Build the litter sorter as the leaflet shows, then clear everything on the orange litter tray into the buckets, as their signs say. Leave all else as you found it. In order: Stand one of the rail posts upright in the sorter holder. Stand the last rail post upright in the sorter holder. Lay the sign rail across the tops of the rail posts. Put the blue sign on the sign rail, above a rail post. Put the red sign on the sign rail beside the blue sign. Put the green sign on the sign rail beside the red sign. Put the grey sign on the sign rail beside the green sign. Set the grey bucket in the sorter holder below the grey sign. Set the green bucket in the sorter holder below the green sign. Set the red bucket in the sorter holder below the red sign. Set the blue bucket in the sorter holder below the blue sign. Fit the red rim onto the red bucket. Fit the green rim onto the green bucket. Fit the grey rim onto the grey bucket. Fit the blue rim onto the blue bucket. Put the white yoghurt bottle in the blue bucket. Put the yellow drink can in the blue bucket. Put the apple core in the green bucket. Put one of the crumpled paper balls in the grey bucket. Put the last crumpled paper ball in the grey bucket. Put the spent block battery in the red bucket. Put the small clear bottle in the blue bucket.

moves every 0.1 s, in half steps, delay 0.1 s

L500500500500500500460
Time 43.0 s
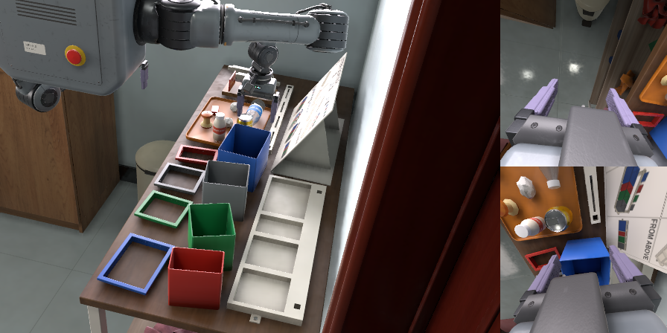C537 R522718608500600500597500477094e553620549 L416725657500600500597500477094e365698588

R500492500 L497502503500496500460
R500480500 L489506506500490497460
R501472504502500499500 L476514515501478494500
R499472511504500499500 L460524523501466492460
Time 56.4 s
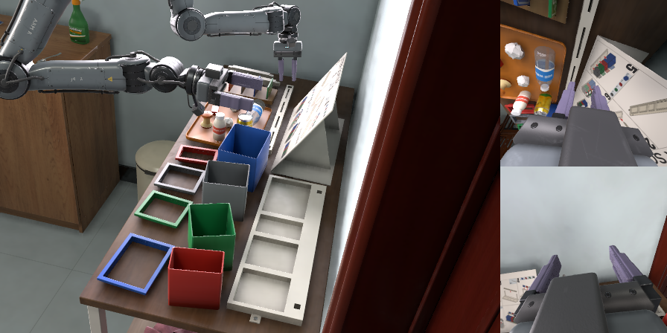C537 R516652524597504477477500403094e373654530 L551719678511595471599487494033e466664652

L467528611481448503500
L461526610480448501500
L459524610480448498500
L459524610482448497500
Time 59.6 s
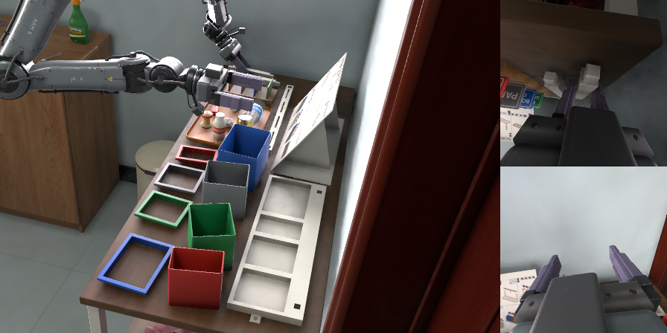C537 R516652524597504477477500403094e373654530 L519752756568571479530499595033e482651703

hold
hold
hold
L500496500
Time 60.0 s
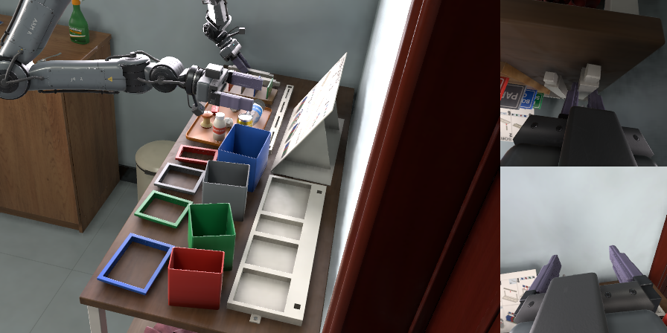C537 R516652524597504477477500403094e373654530 L519752756568571480530499595021e482651702

L500488500
L500478500
L500466500
L500464500
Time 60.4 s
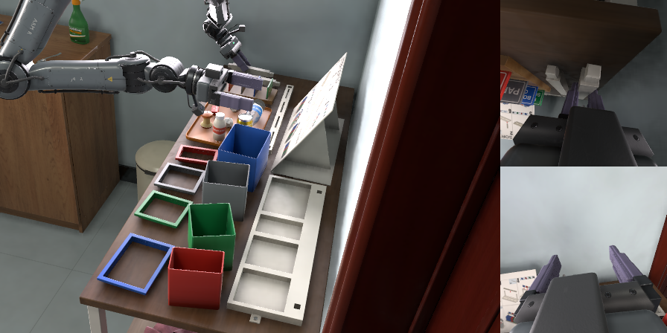C537 R516652524597504477477500403094e373654530 L519748756568571480530499595021e484651700

L502472499
L502484499
hold
hold
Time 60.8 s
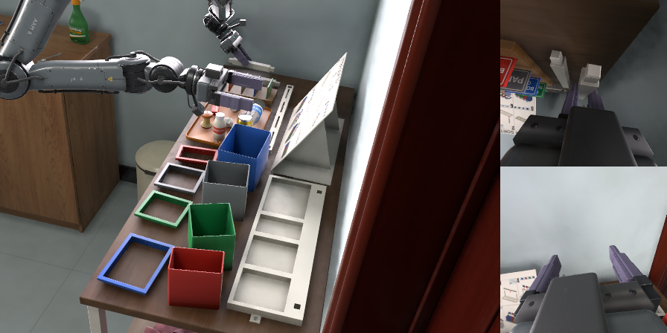C537 R516652523597504477477500403094e373654530 L519743755568571480530499595021e488650696

hold
hold
L502488496498502501500
L505474488500506503500
L520462465504516507500
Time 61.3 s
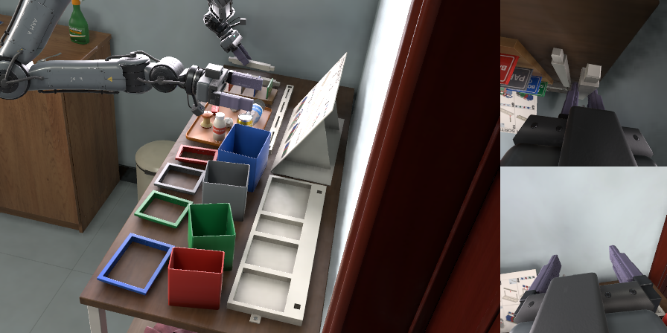C537 R516652524597504477477500403094e373654530 L519741755567571479531499595021e488650695

L537452441505524512500
L550450419507532515500
L558452407508540516500
L562456399510544518500
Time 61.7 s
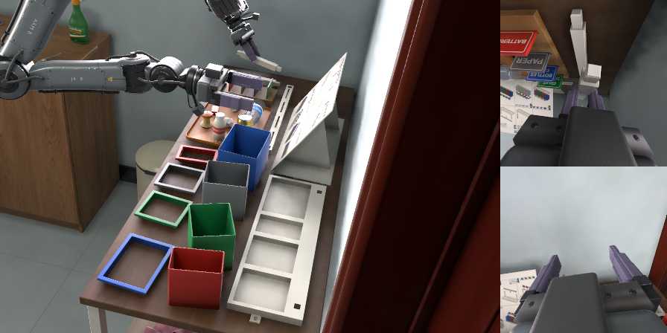C537 R516652524597504477477500403094e373654530 L527731741554579470550499587021e491653679

L562458399511544517500
L562460399514544514500
L559464399516544513500
L556464396517546514500
